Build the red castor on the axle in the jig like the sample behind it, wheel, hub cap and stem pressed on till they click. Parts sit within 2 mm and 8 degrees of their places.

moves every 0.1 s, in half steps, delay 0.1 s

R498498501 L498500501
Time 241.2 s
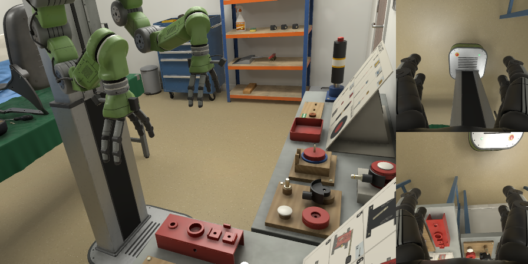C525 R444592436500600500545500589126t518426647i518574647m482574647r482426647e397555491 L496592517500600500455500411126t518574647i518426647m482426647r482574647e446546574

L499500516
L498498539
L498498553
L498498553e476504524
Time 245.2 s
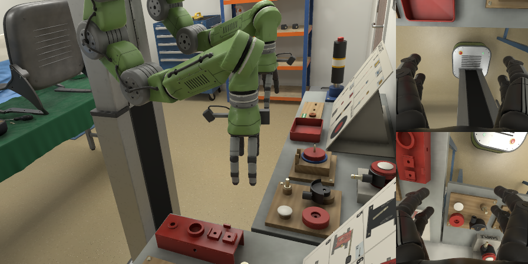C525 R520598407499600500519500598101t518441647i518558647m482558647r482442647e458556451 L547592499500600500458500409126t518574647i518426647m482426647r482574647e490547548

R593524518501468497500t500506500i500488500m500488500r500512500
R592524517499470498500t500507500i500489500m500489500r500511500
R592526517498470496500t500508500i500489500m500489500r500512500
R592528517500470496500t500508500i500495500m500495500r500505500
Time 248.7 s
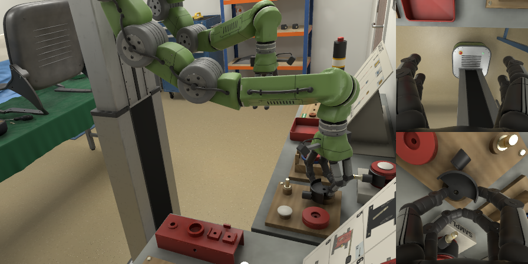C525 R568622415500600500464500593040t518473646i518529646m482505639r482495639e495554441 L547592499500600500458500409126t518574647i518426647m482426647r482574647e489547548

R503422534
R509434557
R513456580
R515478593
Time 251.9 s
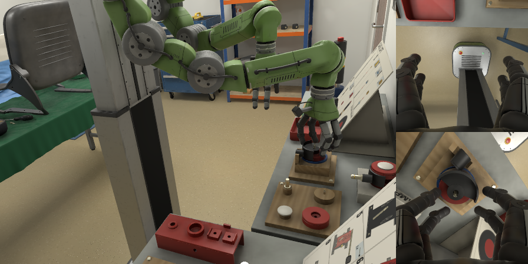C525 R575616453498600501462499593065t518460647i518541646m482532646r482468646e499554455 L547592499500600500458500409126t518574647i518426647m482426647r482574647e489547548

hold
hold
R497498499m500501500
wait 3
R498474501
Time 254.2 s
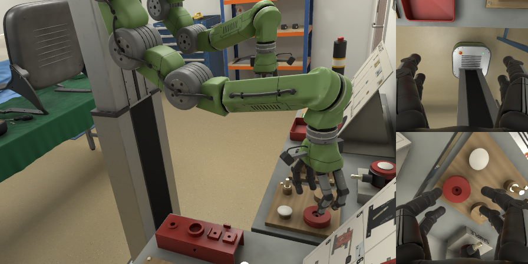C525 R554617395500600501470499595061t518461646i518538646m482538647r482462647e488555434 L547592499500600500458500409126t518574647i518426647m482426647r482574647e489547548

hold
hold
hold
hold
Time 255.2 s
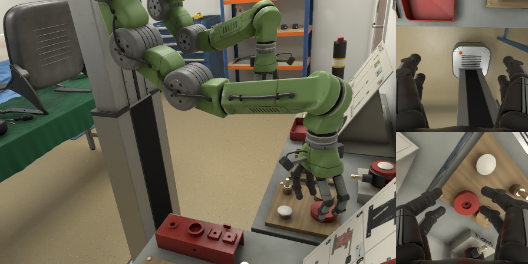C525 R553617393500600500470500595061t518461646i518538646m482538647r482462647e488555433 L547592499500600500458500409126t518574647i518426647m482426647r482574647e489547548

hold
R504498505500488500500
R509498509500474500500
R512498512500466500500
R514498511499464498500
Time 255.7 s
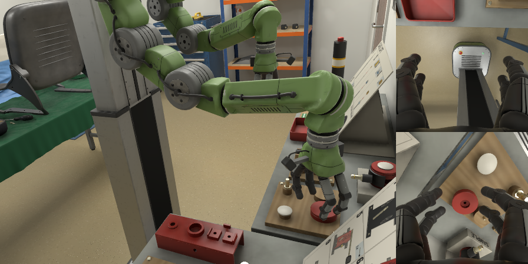C525 R554617393500600500462500592061t518461646i518538646m482538647r482462647e488555433 L547592499500600500458500409126t518574647i518426647m482426647r482574647e490547548

R514500511499462498500
R512502512500462500500
R512508512500464500500
R511518510500468500500
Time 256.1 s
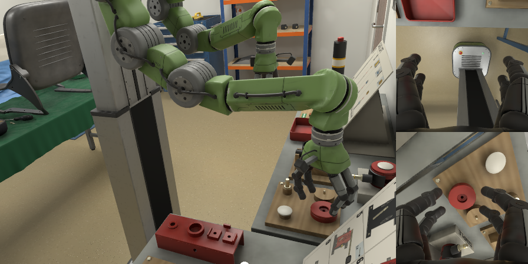C525 R558618396500600500438500578061t518461646i518538646m482538647r482462647e490554434 L547592499500600500458500409126t518574647i518426647m482426647r482574647e489547548

R508530507499480498500
R500538504t500503500i500497500m500497500r500503500
R498528501t500505500i500495500m500495500r500505500
R498512501t500505500i500495500m500495500r500505500
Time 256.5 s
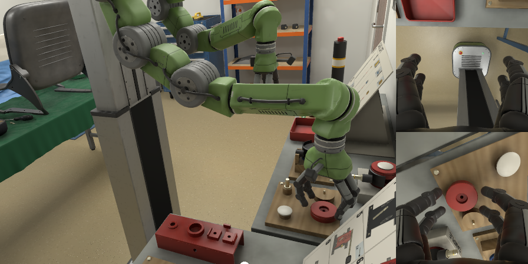C525 R560624397500600500427500568060t518462646i518538646m482538647r482462647e492554434 L547592499500600500458500409126t518574647i518426647m482426647r482574647e489547548

Rt500505500i500495500m500495500r500505500
R496500502500500500500t500505500i500495500m500495500r500505500
Rt500505500i500495500m500495500r500505500
Rt500501500i500495500m500495500r500505500
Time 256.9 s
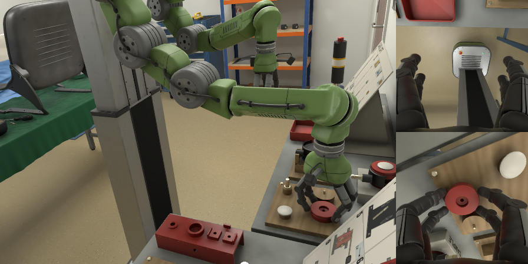C525 R559626397500600500427500568047t518468646i518532647m482532647r482468647e492555434 L547592499500600500458500409126t518574647i518426647m482426647r482574647e489547548

Rt500503499i500495499m500495499r500505499
Rt500509498i500487497m500486497r500514497
R498494501t500516496i500478494m500478493r500522493
R498472501t500517495i500477493m500476492r500524492
R500444504
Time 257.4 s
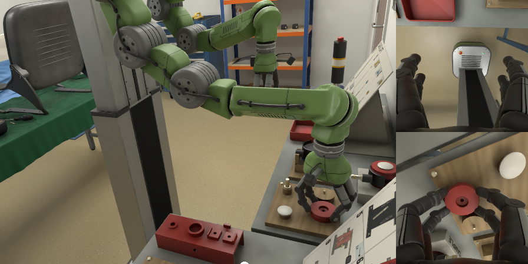C525 R559625397500600500427500568042t518471646i518529646m482529647r482471647e492555434 L547592499500600500458500409126t518574647i518426647m482426647r482574647e489547548

R503420516500506500500
R505412535500512500500i500477493
R511424561500520500500
R518448585501528502500
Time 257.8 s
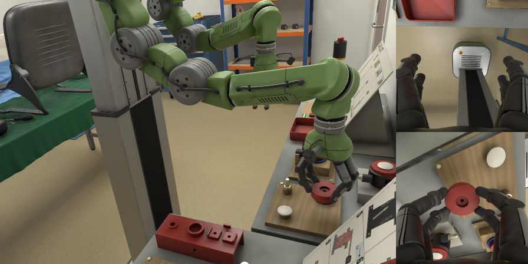C525 R560611400501600500430501571042t519471646i518529646m482529646r482472646e491553436 L547592499500600500458500409126t518574647i518426647m482426647r482574647e489547548

R520474599501532502500
R521490605503534501500
R522498604503536501500
R522498604503536501500
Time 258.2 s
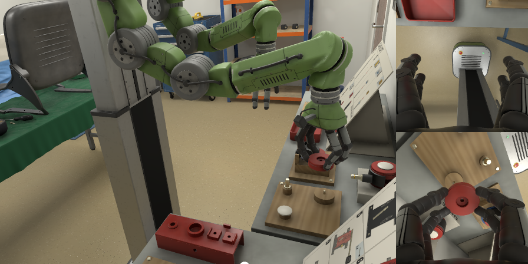C525 R564604420501600499447501585042t519471646i518529646m482529646r482472646e491553443 L547592499500600500458500409126t518574647i518426647m482426647r482574647e490547548

R520502603500530500500
R518502600500524500500
R515506584502516499500
R511506561
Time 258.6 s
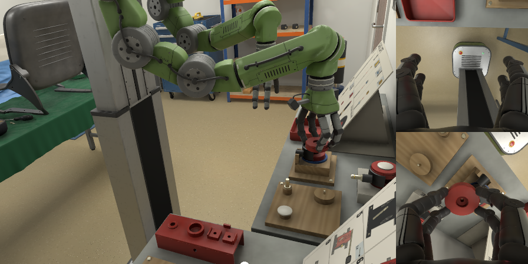C525 R569605441500600499468501595042t519471646i518529646m482529646r482472646e494554451 L547592499500600500458500409126t518574647i518426647m482426647r482574647e490547548

R505504533
hold
R497498499
hold
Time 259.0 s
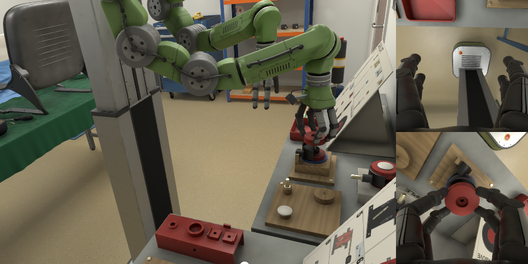C525 R571606450500600500470500596042t519471646i518529646m482529646r482472646e495554454 L547592499500600500458500409126t518574647i518426647m482426647r482574647e490547548

hold
hold
hold
R497498499
hold
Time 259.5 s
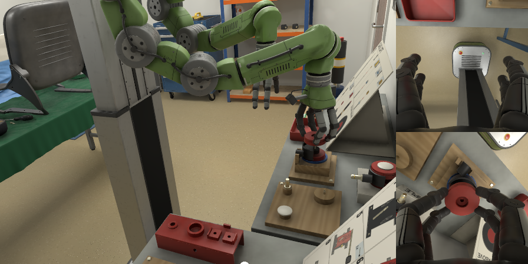C525 R571606450501600500470500596042t519471646i518529646m482529646r482472646e495554454 L547592499500600500458500409126t518574647i518426647m482426647r482574647e489547548

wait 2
R498510501501500502500
R498522501
R497526499
R499520498t500511497i501482495m501483495r501517495
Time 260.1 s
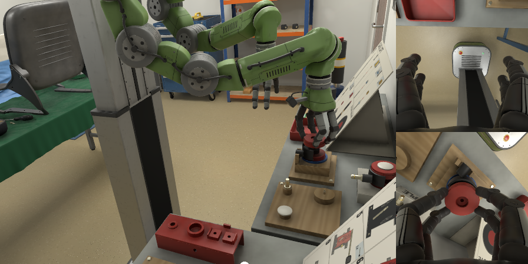C525 R571608450499600500470499596042t519471646i518529646m482529646r482472646e495555454 L547592499500600500458500409126t518574647i518426647m482426647r482574647e489547548

R498512501t500504499i500494499m500494499r500506499
Rt500499500i500501500m500501500r500499500
R496502500498500501500t500499500i500501500m500501500r500499500
R497502499t500499500i500502500m500501500r500499500
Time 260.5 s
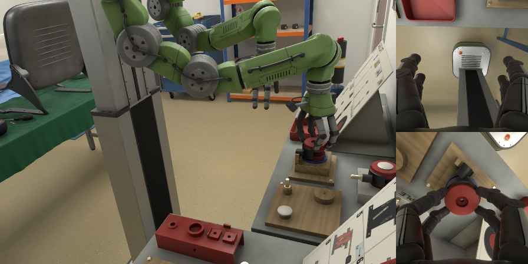C525 R571611450500600501470499596044t519470646i518530646m482530646r482470647e495555454 L547592499500600500458500409126t518574647i518426647m482426647r482574647e489547548

Rt500498500i500502500m500502500r500499500
Rt500497500i500503500m500503500r500497500
Rm500503500
hold
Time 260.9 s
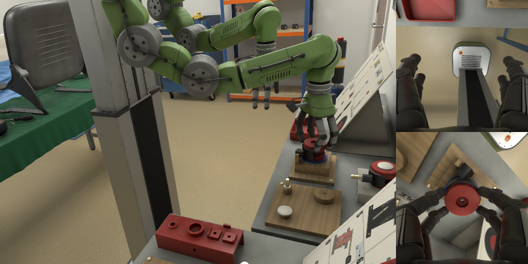C525 R571611449499600500470500596051t519467646i518533646m482533646r482467647e495555454 L547592499500600500458500409126t518574647i518426647m482426647r482574647e490547548

hold
R498496501r500499500
R498490501
R497484499t499502500i500498500m500497500r500503500
R497482499t499508500i500492500m500492500r500509500
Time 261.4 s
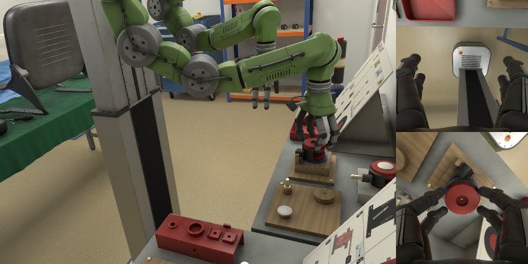C525 R571610450499600500470500595052t519466646i518534646m482534646r482466647e495555454 L547592499500600500458500409126t518574647i518426647m482426647r482574647e489547548

R497484499501500497500t500511500i500488500m500488500r500512500
Rt500501500i500497500m500497500r500503500
R496498502500500500500t500506499i500490498m500490498r500510498
R498500501t500504500i500497500m500496500r500503500
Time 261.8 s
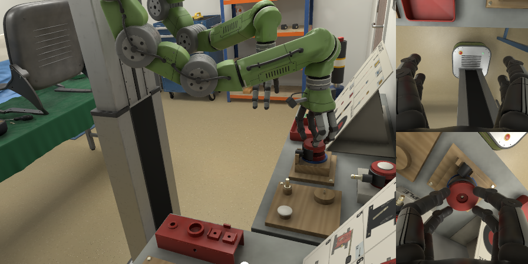C525 R571608449500600500470500596036t518473646i518526646m482525646r482475647e494555454 L547592499500600500458500409126t518574647i518426647m482426647r482574647e489547548

Rt500504500i500494499m500494499r500506499
R497504499t500509497i500487496m500487496r500514496
R497508499t500501500i500499500m500499500r500501500
R498514501t500498501i500504502m500505502r500495502
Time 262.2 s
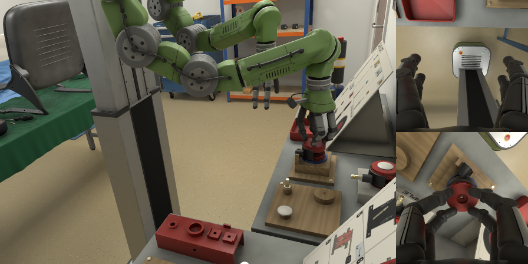C525 R571608449500600500470500596016t518482644i518515644m482514644r482487644e494555454 L547592499500600500458500409126t518574647i518426647m482426647r482574647e490547548

R498518501
R496524500t500494503i500507503m500508503r500492503
R496528500i500508503m500508503r500491503
Rt500493503i500509503m500509503r500490503
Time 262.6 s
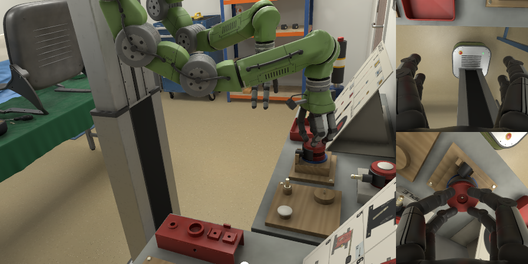C525 R571609449501600500470501596017t519483645i518516644m482516645r482484645e495555454 L546592499500600500458500409126t518574647i518426647m482426647r482574647e490547548

Rt500492503i500510503m500510503r500489502
R496518500t500491504i500511504m500511504r500489503
R496508500t499490504i500512504m500512504r500489503
R496500500t499490503m500512503r500491502
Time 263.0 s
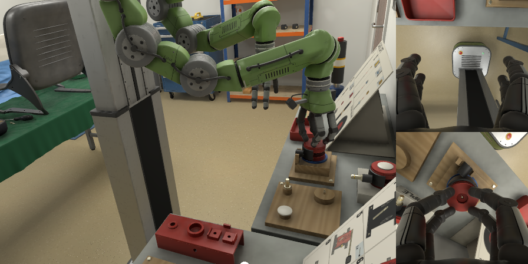C525 R571608450501600500470501596022t519481646i518519646m482519646r482479646e495555454 L546592499500600500458500409126t518574647i518426647m482426647r482574647e490547548

R496494500t499492502i500509502m500510502
R494494501r500499500
Rt500504498i500501500m500501500r500505499
R496496502t501506498i500495499m500494499r500506499
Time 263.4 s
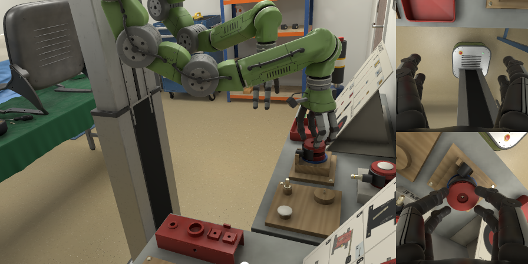C525 R571608449500600500470500596040t518472649i518528648m482529648r482472648e495555454 L547592499500600500458500409126t518574647i518426647m482426647r482574647e490547548

Ri500494498m500493498
Ri500495499
R499494498m500497499
R496486497r500501500
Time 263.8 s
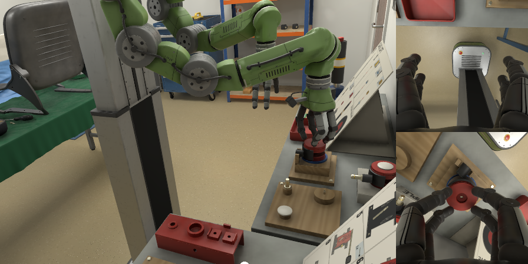C525 R571607450500600500470500596029t519478647i518523647m482523647r482477647e495555454 L547592499500600500458500409126t518574647i518426647m482426647r482574647e490547548

R485482483500502500500
R474480464500506500500
R459488442500512500500
R450498426500516500500
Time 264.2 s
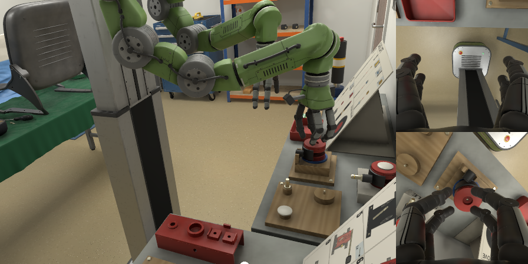C525 R568604444500600500473500596028t519478647i518522647m482522647r482478647e493555453 L547592499500600500458500409126t518574647i518426647m482426647r482574647e489547548

R444506418500518500500
R444510418500518500500
R445518420499518503500
R447524421498518501500
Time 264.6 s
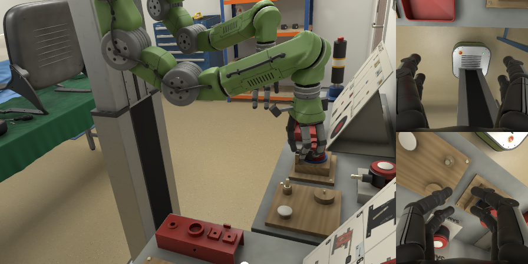C525 R556605427501600501486499599028t519478647i518522647m482522647r482478647e484558448 L547592499500600500458500409126t518574647i518426647m482426647r482574647e490547548

R448528423498518501500
R447532425500516500500
R449532424500516500500
R450532426498516501500
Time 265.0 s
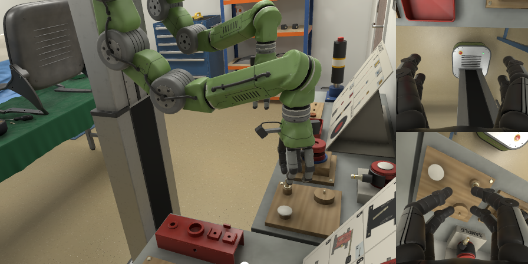C525 R545612411501600501499499600028t519478647i518522647m482522647r482478647e477561444 L547592499500600500458500409126t518574647i518426647m482426647r482574647e490547548

R459526440498512501500
R470518459498510501500
R484508479
hold
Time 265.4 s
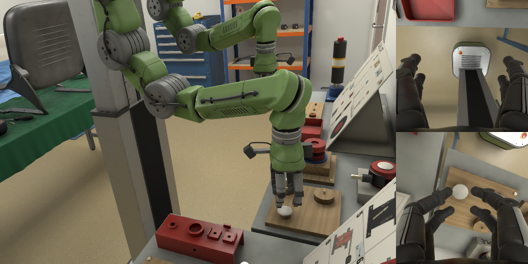C525 R537617399500600501508499600028t519478647i518522647m482522647r482478647e474563441 L547592499500600500458500409126t518574647i518426647m482426647r482574647e490547548

hold
hold
hold
R498512501
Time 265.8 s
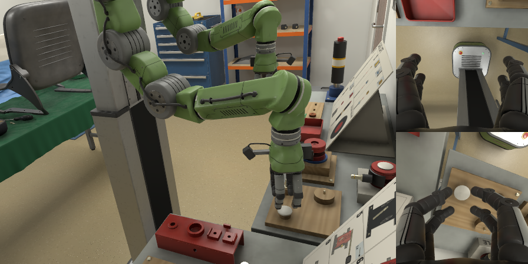C525 R537617399500600500508500600028t519478647i518522647m482522647r482478647e473563441 L547592499500600500458500409126t518574647i518426647m482426647r482574647e490547548

R498526501
R499532503
R501528502t500503500i500496500m500497500r500503500
R499518503t500506500i500494500m500495500r500505500
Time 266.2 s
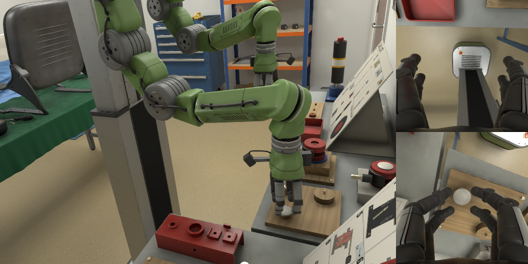C525 R537622399500600500508500600028t519478647i518522647m482522647r482478647e473564441 L547592499500600500458500409126t518574647i518426647m482426647r482574647e490547548

R498508501i500494500r500505500
Rt500506500i500494500m500495500r500505500
R498500501t500506500i500494500m500495500r500505500
Rt500506500i500494500m500495500r500505500
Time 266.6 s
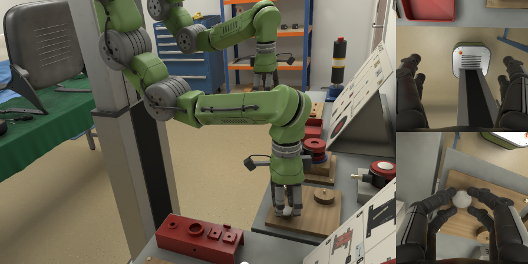C525 R538624399500600500508500600013t519486647i518515647m482516647r482484647e473564441 L547592499500600500458500409126t518574647i518426647m482426647r482574647e490547548

Rt500506500i500494500m500495500r500505500
Rt500506500i500493499m500495500r500506500
Rt500507499i500492499m500495500r500506500
Rm500494500r500507500
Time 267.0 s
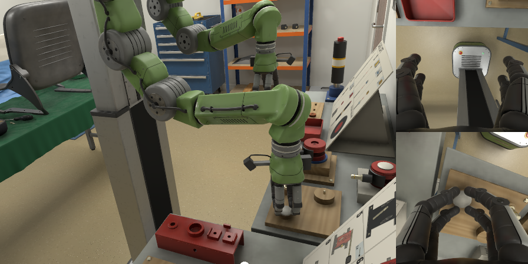C525 R538624399500600500508500600004t519490648i518511648m482512647r482489647e473564441 L547592499500600500458500409126t518574647i518426647m482426647r482574647e490547548

Rm500493500r500507499
R498498501t499504498i500493497m500494497r500507497
R498490501t499508496i500487494m500489494r500513494
R498480501t499512494i500481490m500483490r500519490
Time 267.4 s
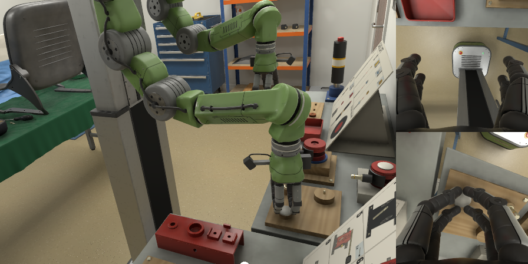C525 R537623399500600500507500600000t519493647i518509648m482510648r482490648e473564441 L547592499500600500458500409126t518574647i518426647m482426647r482574647e490547548

R498472501t499510496i500485493m500486494r500515493
R498478501i500485493
Rm500487494
hold
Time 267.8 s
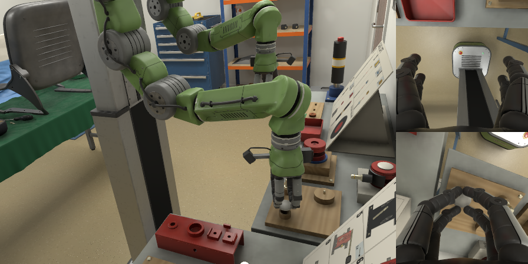C525 R537619399500600500507500600000t519494647i518509648m482510647r482490648e473564441 L547592499500600500458500409126t518574647i518426647m482426647r482574647e490547548

hold
hold
hold
R500470504
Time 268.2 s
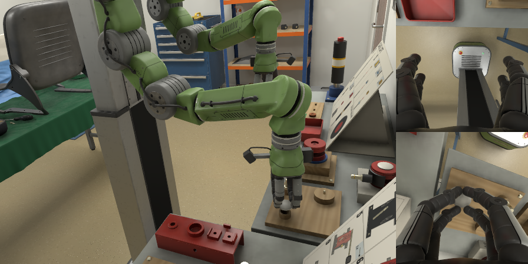C525 R538619399500600500508500600000t519494647i518509648m482510647r482490648e473563441 L547592499500600500458500409126t518574647i518426647m482426647r482574647e490547548

R502442510
R515424528
R530426550t499511494i500482491m500484492r500517491
R546446574t499512493i500481490m500483491r500519490e524474513 Le502502499
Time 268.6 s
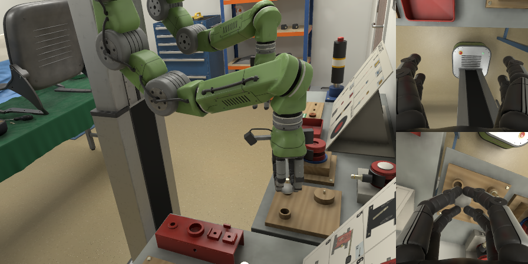C525 R540607403501600500508500600000t519494647i518509648m482510647r482490648e474561441 L547592499500600500458500409126t518574647i518426647m482426647r482574647e490547548

R554474587t499513493i500480490m500482491r500520490e528484518
R559492594t499510495i500483492m500485493r500518491e534492520
R559498594t498510495i500482491m500483492r500520490e536496521
R559496594t498511495i500481491r500521490e537494522
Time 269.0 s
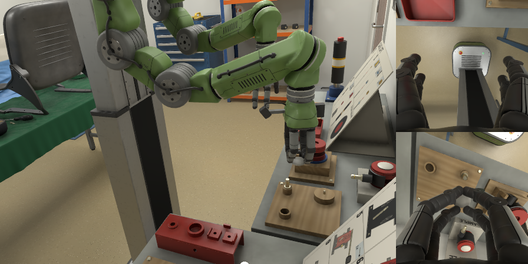C525 R552602421500600500508500600000t520496646i518508647m482509647r482489648e480558445 L547592499500600500458500409126t518574647i518426647m482426647r482574647e490547548

R559498592e538490524
R559502592e541490525
R557504588
R546506575
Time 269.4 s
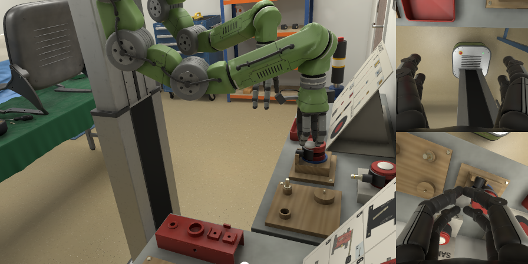C525 R565603440499600499508501600000t520496646i518508647m482509647r482489648e489555450 L547592499500600500458500409126t518574647i518426647m482426647r482574647e490548547

R534508555
R516506530
R504500509501500497500
R497498499
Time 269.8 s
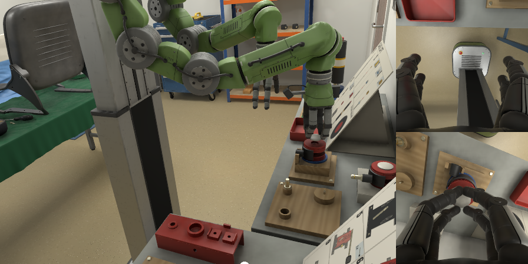C525 R571604450499600500508500600000t520496646i518508647m482509647r482489648e495554454 L547592499500600500458500409126t518574647i518426647m482426647r482574647e490548547

hold
hold
hold
R498510501
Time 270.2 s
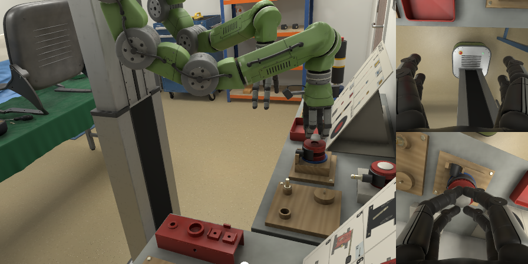C525 R571604450500600500508500600000t520496646i518508647m482509647r482489648e495554454 L547592499500600500458500409126t518574647i518426647m482426647r482574647e490548547

R498520501
R496524502
R497520499
R497518499
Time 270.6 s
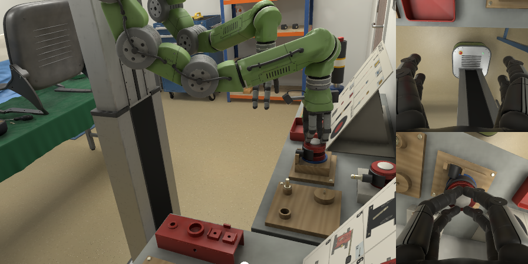C525 R571608450500600500508500600000t520496646i518508647m482509647r482489648e495556454 L547592499500600500458500409126t518574647i518426647m482426647r482574647e490548547

R496524500
R497526499
R497524499
R497518499
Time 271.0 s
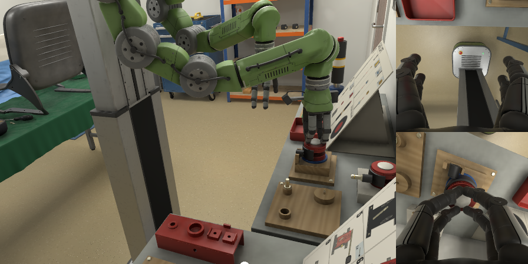C525 R571608450502600500508500600000t520496646i518508647m482509647r482489648e495556454 L546592499500600500458500409126t518574647i518426647m482426647r482574647e490548547

R497510499
R496502500
R496498500
R496496500
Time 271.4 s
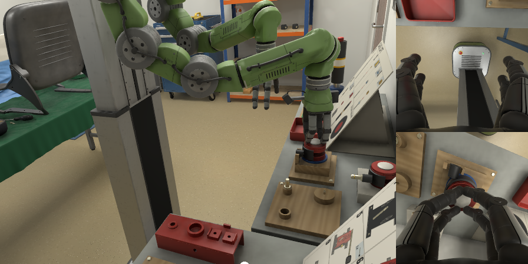C525 R571608450500600500508500600000t520496646i518508647m482509647r482489648e495556454 L547592499500600500458500409126t518574647i518426647m482426647r482574647e490548547

hold
hold
Rt498509495i500483492m500485493r500518491
Rt498507497i500486494m500488495r500516493
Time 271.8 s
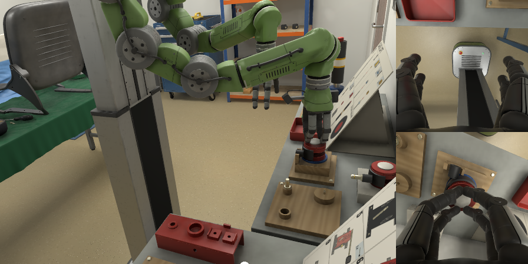C525 R571608450500600500507500600000t520496646i518508647m482509647r482489648e494556454 L547592499500600500458500409126t518574647i518426647m482426647r482574647e490548547

R500498500
R500496500
R498494501
hold
hold
